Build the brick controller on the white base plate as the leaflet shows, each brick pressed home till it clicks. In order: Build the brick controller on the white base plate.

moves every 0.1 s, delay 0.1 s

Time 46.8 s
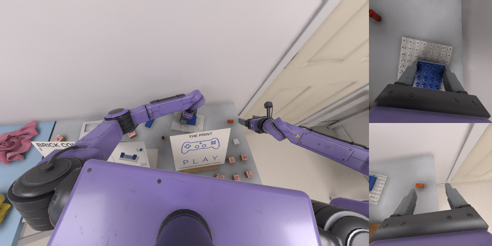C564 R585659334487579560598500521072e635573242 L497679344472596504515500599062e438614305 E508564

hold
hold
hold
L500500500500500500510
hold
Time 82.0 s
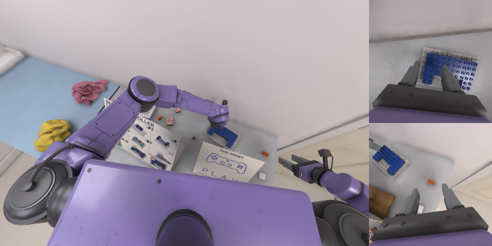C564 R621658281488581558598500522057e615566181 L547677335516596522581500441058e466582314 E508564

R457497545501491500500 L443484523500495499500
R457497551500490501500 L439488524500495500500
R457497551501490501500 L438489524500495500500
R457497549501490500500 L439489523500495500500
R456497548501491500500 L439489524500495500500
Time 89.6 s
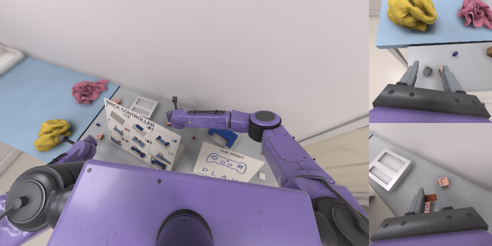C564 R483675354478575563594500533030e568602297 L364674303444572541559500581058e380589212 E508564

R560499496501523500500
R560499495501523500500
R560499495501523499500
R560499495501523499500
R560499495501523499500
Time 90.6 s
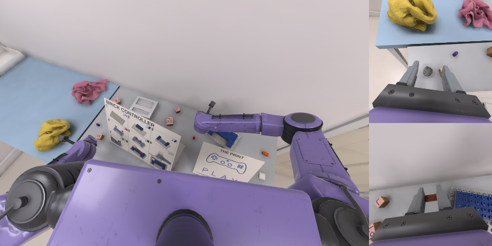C564 R535674350523573565594500467030e593597292 L364674303444572541559500581058e380589212 E508564

R557502492500522499500e520499488
R551505493500520499500
R538512495501515499500
R523516497501509499500
R509514499
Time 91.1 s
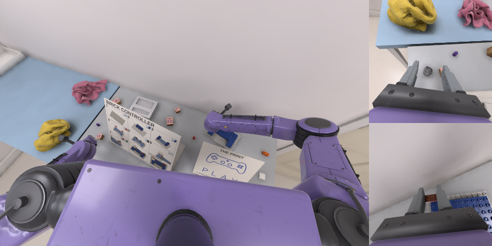C564 R557676348541572556581500441030e602596288 L364674303444572541559500581058e380589212 E508564

hold
R500502500
hold
hold
R500505499500500501500
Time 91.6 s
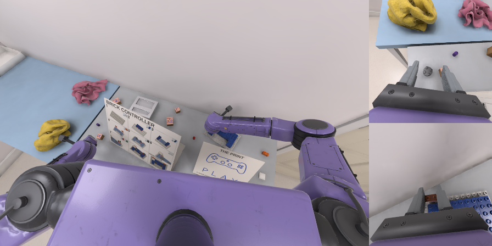C564 R558679347542572556580500440030e601598287 L364674303444572541559500581058e380589212 E508564

R499509499
R499513499
R498513499
R498512498
R499510498
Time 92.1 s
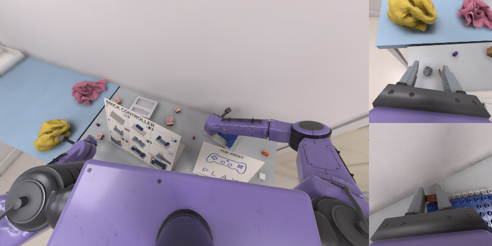C564 R558683347542572556580500440030e600600287 L364674303444572541559500581058e380589212 E508564

R500508499
R500507499
hold
hold
hold
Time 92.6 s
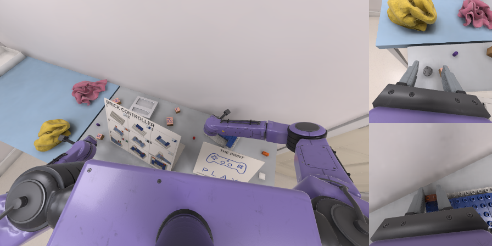C564 R558686347542572556580500440030e599602286 L364674303444572541559500581058e380589212 E508564

R500501501
hold
R500501502
hold
R500503501
R500505499
R501507498499499500500
R501508498
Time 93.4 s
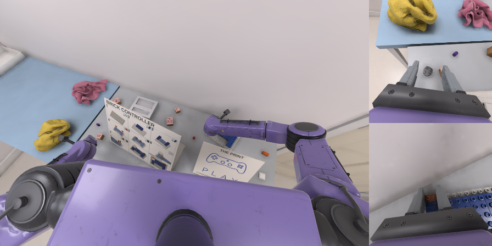C564 R558687347542572556580501440030e599602287 L364674303444572541559500581058e380589212 E508564

hold
hold
R501504499
R500501500
R500500500500500501500
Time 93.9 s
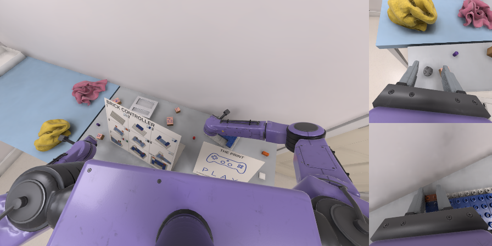C564 R558687347542572556580500440030e599602287 L364674303444572541559500581058e380589212 E508564

L500499500
hold
hold
hold
R500500500500500500510
hold
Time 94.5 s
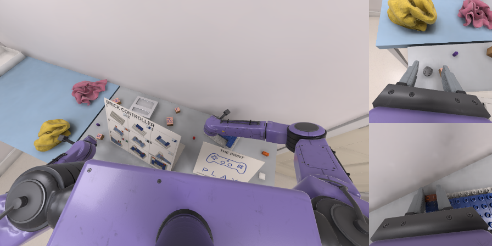C564 R557687347541572556580500440030e599602286 L364674303444572541559500581058e380588212 E508564

hold
hold
R500499500
R500491500
R501480499
R504466497499500501500
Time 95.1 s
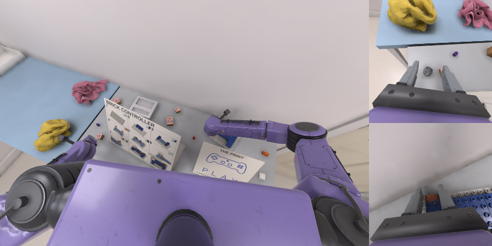C564 R557685347541572556580500440040e599602286 L364674303444572541559500581058e380588211 E508564

R509459492498500502500
R520464481495500503500
R532475470493500505500
R541489461491500506500
R546498457490499507500
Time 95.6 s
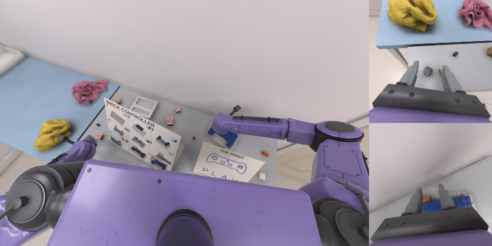C564 R565671340538577552580500441040e611592282 L364674303444572541559500581058e380588211 E508564

R546504456489499508500
R546505456489499508500
R545504456489500508500
R545504456489500507500
R545504456490500507500
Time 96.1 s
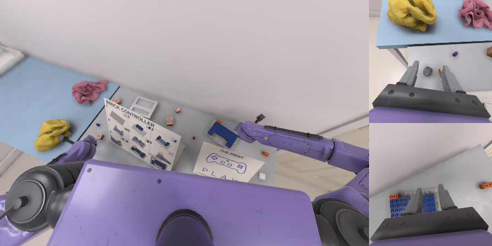C564 R585672321528588539581500442040e629585259 L364674303444572541559500581058e380588211 E508564

R545504457492499505500
R546504457496497503500
R545504458500495500500
R543505460504493497500
R540505463507492495500
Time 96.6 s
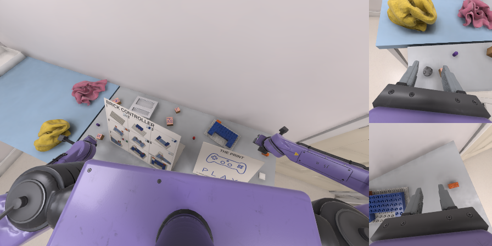C564 R605674302521592533584500445040e635577232 L364674303444572541559500581058e380588211 E508564

R533505469508493495500
R525503477507495496500e495487470
R515502487504497497500
hold
hold
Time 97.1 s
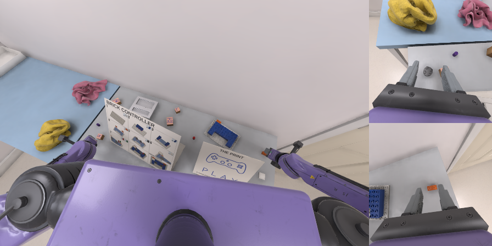C564 R617676292523587544588500452040e634571214 L364674303444572541559500581058e380589212 E508564

R500500500
hold
R500500500501500500517
R502504504502500499500
R504510508504500498500
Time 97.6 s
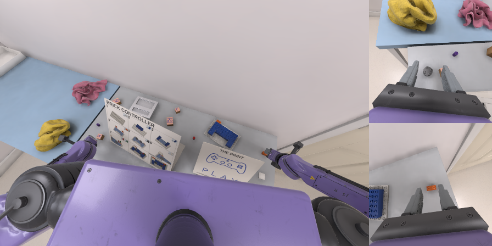C564 R617676292524587544588500453054e634571214 L364674303444572541559500581058e380589212 E508564

R506516512505500497500
R506521513506500497500
R505523511505500498500
R503524507504500499500
R502520503
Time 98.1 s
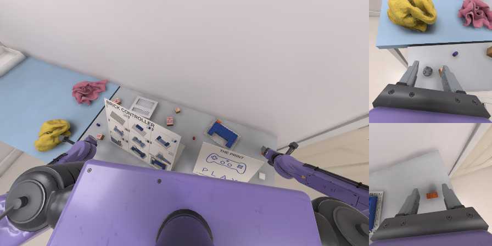C564 R620684296527582550588500453057e635575221 L364674303444572541559500581058e380589212 E508564

R501516501
hold
R500504500
hold
hold
hold
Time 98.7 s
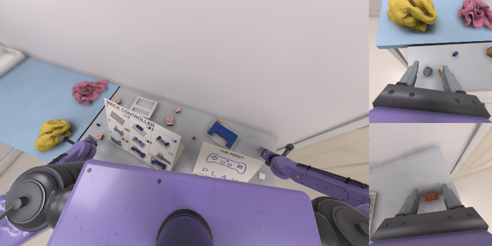C564 R620689297527582551588501452057e635578227 L364674303444572541559500581058e380589212 E508564

R500500500500500500460
R500500500500500500460
R500500500500500500460
hold
R500494499
R499484499499500499500
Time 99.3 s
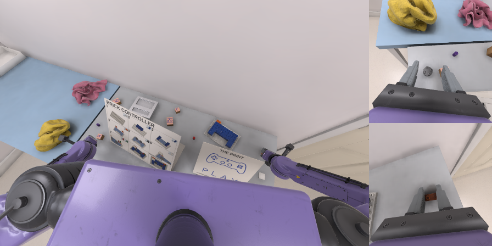C564 R620689297527582551588501452030e635578227 L364674303444572541559500581058e380589212 E508564

R495473496497501501500
R488464493493501503500
R475467498489503506500
R462476513486505508500
R452488529487506508500
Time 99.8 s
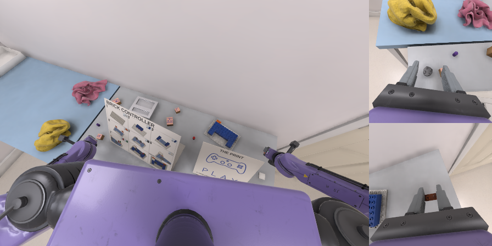C564 R617678295526586545587500451030e634573218 L364674303444572541559500581058e380589212 E508564

R449495540492507505500e503519562
R449497544499506501500e498521567
R450497543505506496500e491525568
R451496543510504493500e485524568 Le498497502
R453498541513504491500
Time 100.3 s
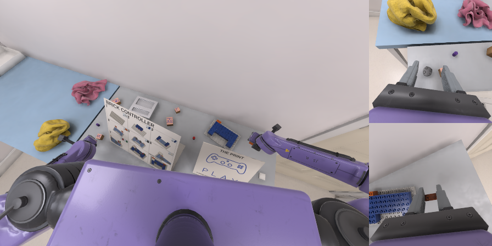C564 R595674310525591534582499443030e634580242 L364674303444572541559500581058e380588211 E508564

R462504535512502492500
R475513523508502495500
R488516511504501497500
hold
hold
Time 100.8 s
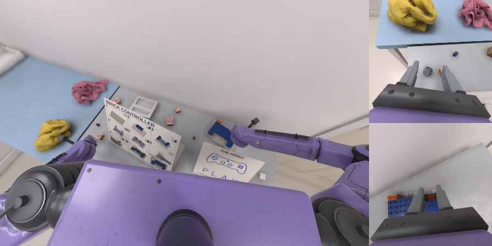C564 R581677323535582545580500439030e626589264 L364674303444572541559500581058e380587212 E508564

hold
R500500500
hold
R502501502
R505501506
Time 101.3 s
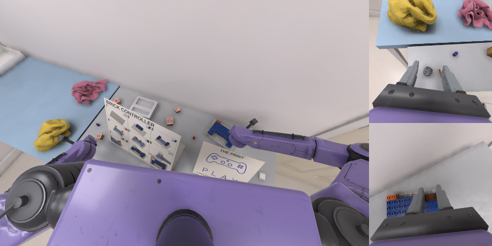C564 R580678323535582546580500440030e625590265 L364673303444572541559500581058e379588212 E508564

R507504510
R508507512500500501500
R506511510
R504514505
R501515501
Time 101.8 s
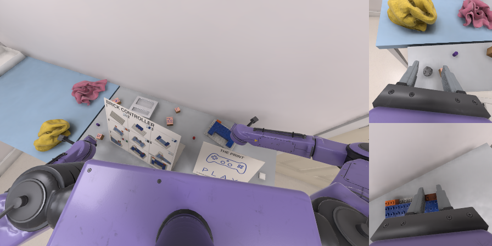C564 R583680327535582546580500440030e624590265 L364673303444572541559500581058e379588212 E508564

R499514498
R499511498
R499508498
R499505500
R500503500
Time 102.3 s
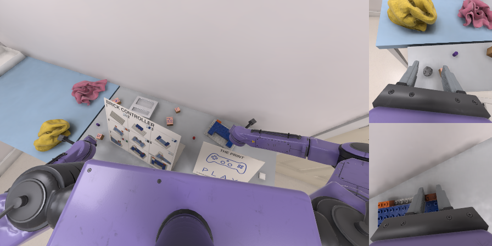C564 R583685327535582546580500440030e623593266 L364673303444572541559500581058e379588212 E508564

hold
R500501500
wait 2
R500503500
R500505499
R500507499
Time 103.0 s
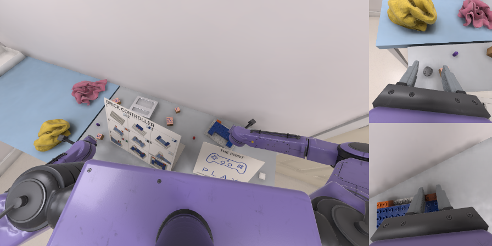C564 R583686327535582546580500439030e623593267 L364673303444572541559500581058e379588212 E508564

R501508498
hold
hold
R500504499
R500501500
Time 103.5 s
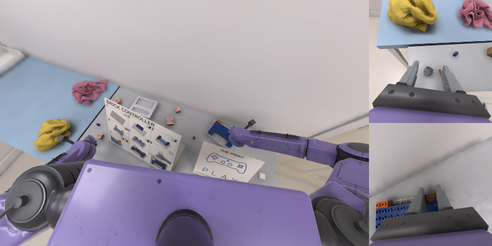C564 R583687327535581547580501440030e623593267 L364674303444572541559500581058e380588213 E508564

R500500500
hold
hold
R500500500500500500510 L500500500500500500490
hold
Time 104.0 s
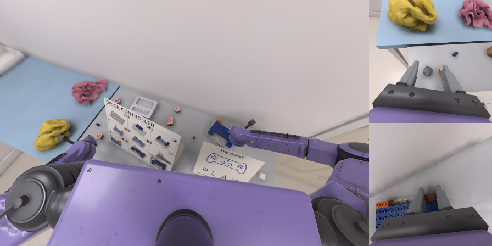C564 R583687327534582546580500440033e623593267 L364673303444572541559500581058e379588212 E508564

hold
hold
L500501500
L498505500498499498500
R500498500 L496511501497498495500
R500490500 L494518502495496492500
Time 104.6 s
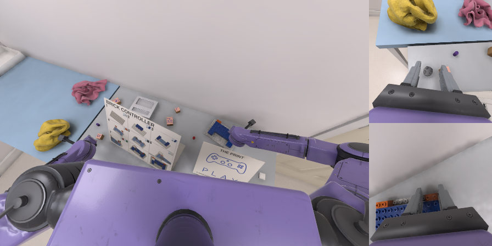C564 R583687327534582546580501440040e623593267 L364674303444573540558500581048e379588213 E508564

R500479500 L493523503494495491500
R502463501500499500500 L494527503494496492500
R505451501500498500500 L495528502496497494500
R510442501500496500500 L498524501
R513439501499495500500 L499518500499499498500
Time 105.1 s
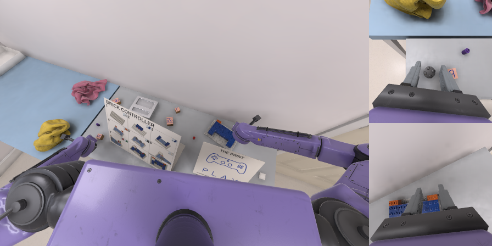C564 R584673327534582547581501441040e626588264 L361685304451581532554500584048e376590220 E508564

R516437501499494500500 L501510499
R516436502499493500500
R517436502499493500500
R517437502499493500500
R516439502500494500500
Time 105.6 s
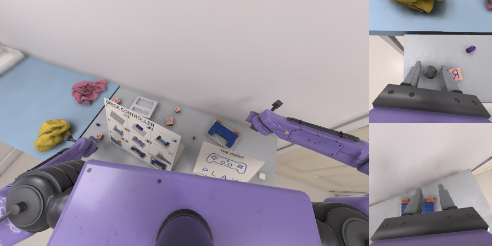C564 R590646328529583549586500449040e633575249 L361689304451582531553500585048e376592222 E508564

R515443502500494500500
R512453502500495500500
R510464501499496500500
R506479501
hold
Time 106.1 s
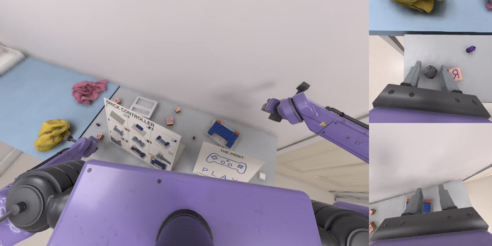C564 R596624329524583550590500456040e636571237 L361689304452582531553500585048e376592222 E508564

hold
hold
hold
L500500500500500500460
L500500500500500500460
L500500500500500500460
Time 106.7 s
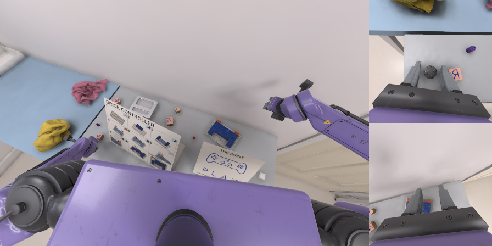C564 R596623329524583550590500456040e636570236 L361689304452582531553500585046e376592222 E508564

L500500500500500500490
L500498500500500500490
L500489501500500500490
L501478503500501500500
L505464512500504500500
L509455523500507501500
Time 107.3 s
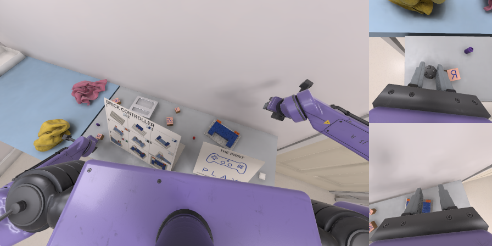C564 R596623329524583550590500456040e636570236 L361686304452582531553500585030e376590221 E508564

R500500500 L514450534500511501500
L517450541500513501500
L519450544500514500500
L520451545501514500500
L520450545501515500500
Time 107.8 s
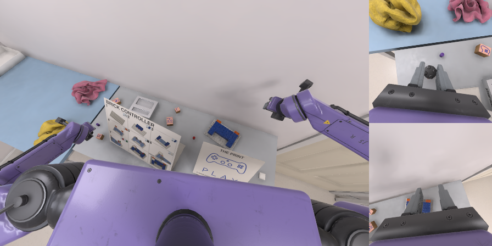C564 R596623329524583550590500456040e636570236 L367665318456582538566500575030e373583224 E508564

L520450545501515501500
L520450545500515501500
L521451545500514500500
L523453545501515500500
L528456544501517500500
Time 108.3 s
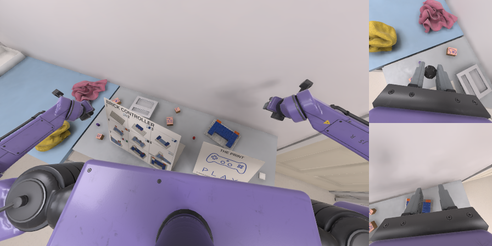C564 R596623329524583550590500456040e636570236 L375643338465581547581500559030e370580234 E508564

L537465542501519500500
L547475539500521500500
L555486535500523500500
L560493531500524500500
L561497527501524500500
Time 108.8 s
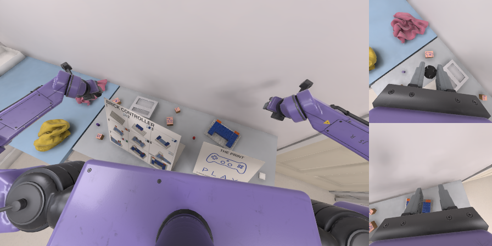C564 R596623329524583550590500456040e636570236 L392629356480581555594500533030e368576250 E508564

L561500523501524499500
L562503516500524499500
L563507508500524499500
L563512497500524500500
L563517489500524500500
